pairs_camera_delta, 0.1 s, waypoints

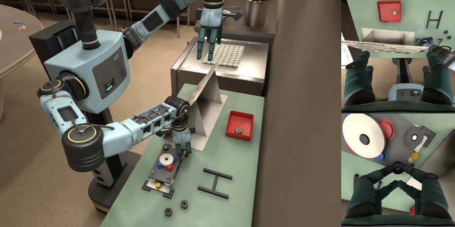R 53 142 842, 15 73 66, -6 -66 75, 18, tips 17 -17 130, 19 17 131, -19 4 126, -19 -5 127. L 135 -228 739, 4 74 67, -37 63 -68, 112, tips 19 66 131, 19 -66 131, -19 -66 131, -19 66 131. Base. Camera 729, -5 -74 -67

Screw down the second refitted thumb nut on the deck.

R: position x=+0 y=-1 z=+0 rotation rx=-0.1 ry=-3.9 rz=-3.4 grip=-14 thumb thumb_x=+2 thumb_y=+27 thumb_z=-14 index index_x=+0 index_y=-40 index_z=-28 middle middle_x=+0 middle_y=-27 middle_z=-20 ring ring_x=+0 ring_y=+28 ring_z=-21 | L: position x=+0 y=+0 z=+0 rotation rx=-0.1 ry=+0.0 rz=+0.0 | base forward=+0 left=+0 turn_left=-0.1
